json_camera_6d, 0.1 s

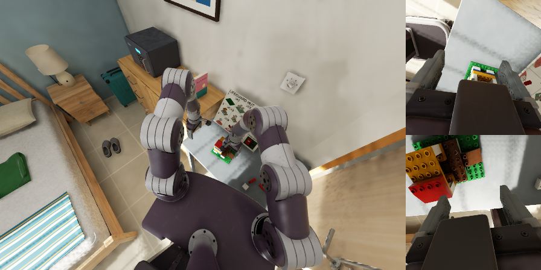R 174 99 864, 0 53 85, 74 57 -36, 88. L -50 -23 878, 0 52 85, 51 -73 45, 94. Base. Camera 936, 0 -53 -85
{"right": {"position": [0.174, 0.099, 0.864], "rotation": [0.674, -0.623, 0.397, 0.739, 0.571, -0.358], "gripper": 0.088}, "left": {"position": [-0.050, -0.023, 0.878], "rotation": [-0.860, -0.434, 0.268, 0.510, -0.733, 0.449], "gripper": 0.094}, "base": [0.000, 0.000, 0.000]}

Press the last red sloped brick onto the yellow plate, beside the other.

{"right": {"position": [0.225, 0.143, 0.855], "rotation": [0.712, -0.589, 0.383, 0.702, 0.600, -0.384], "gripper": 0.088}, "left": {"position": [-0.050, -0.023, 0.879], "rotation": [-0.860, -0.434, 0.268, 0.510, -0.733, 0.450], "gripper": 0.094}, "base": [0.000, 0.000, 0.000]}
